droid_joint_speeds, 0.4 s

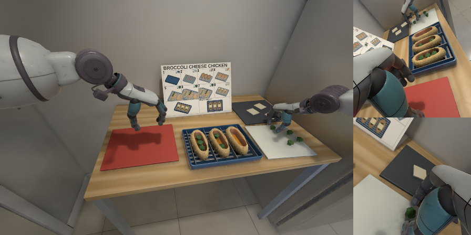R joints -7 98 21 101 80 -38 22, 687 -592 896, 0 -1 -100, 100 1 0, 23, tips 21 28 153, 22 88 155, 9 54 93. L joints 134 47 -101 115 103 -50 -8, 639 35 1029, -1 1 -100, -29 96 1, 67, tips 22 -14 153, 30 -101 155, 6 -102 155. Torso joints 402. Base. Camera 233 -12 1365, 78 -11 -62, -14 -99 0

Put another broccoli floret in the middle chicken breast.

[-0.01, 0.00, 0.00, -0.01, 0.01, 0.01, 0.01, 0.86, -0.001, 0.017, 0.000, 0.003, -0.014, 0.000, 0.000, 0.000, 0.000, 0.00, 0.00, 0.00, 0.00, 0.00, 0.00, 0.00, 0.43, 0.000, 0.000, 0.000, 0.000, 0.000, 0.000, 0.000, 0.000, 0.000, 0.000, 0.000, 0.000, 0.000]
